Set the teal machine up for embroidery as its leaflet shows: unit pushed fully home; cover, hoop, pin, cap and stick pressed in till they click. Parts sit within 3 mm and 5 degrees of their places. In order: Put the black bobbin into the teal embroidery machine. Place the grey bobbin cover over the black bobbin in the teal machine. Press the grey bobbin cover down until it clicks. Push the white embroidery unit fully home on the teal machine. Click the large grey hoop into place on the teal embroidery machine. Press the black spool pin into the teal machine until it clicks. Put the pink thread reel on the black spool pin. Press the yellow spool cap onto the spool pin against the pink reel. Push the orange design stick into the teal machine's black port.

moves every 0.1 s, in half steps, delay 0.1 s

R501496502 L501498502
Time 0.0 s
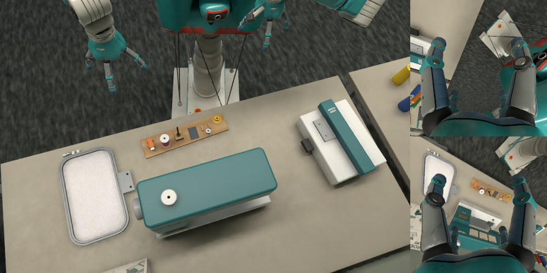C568 R448663364500600500600500500126t500427623i572500623m500572623r428500623e415643420 L552680413500600500400500500126t500573623i573500623m500427623r427500623e617657415

Ri502500499r498500499
Ri509500496r491500496
Ri512500494r488500494
R499498503i520500487r480500487
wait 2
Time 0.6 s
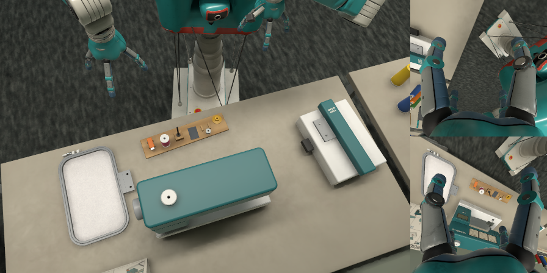C568 R448663364500600500600500500126t500427623i588500615m500572623r412500615e415643420 L552680413500600500400500500126t500573623i573500623m500427623r427500623e617657415

Ri506500496r494500496
hold
hold
B505500506
B518500520
R503500497 B533501538
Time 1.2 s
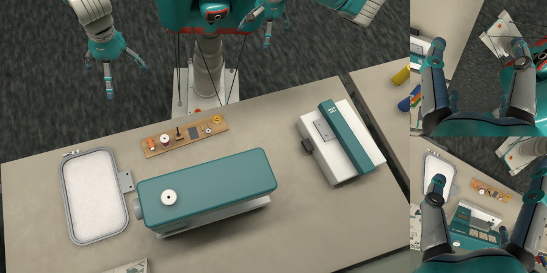C568 R449663363501600500600499501126t500427623i596500608m500572623r404500608e417643415 L552680412500600499400500499126t500573623i573500623m500427623r427500623e619657413

B543502550
R504500494 L503500497 B545503553
B539504542
B525505516
R495494508 L496496506 B513507491
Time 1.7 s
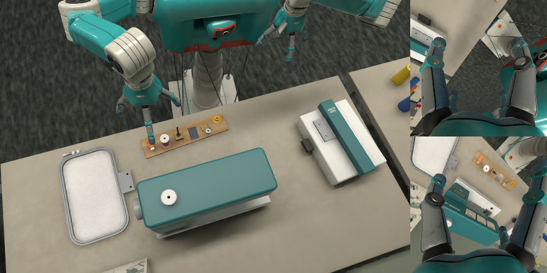C568 R474663332500600500598500519126t500427623i596500608m500572623r404500608e431643381 L567680400500600500402500481126t500573623i573500623m500427623r427500623e630657415

B517507484
B530506482
B541505472
L501502485 B544504466
R493498503 B538503464
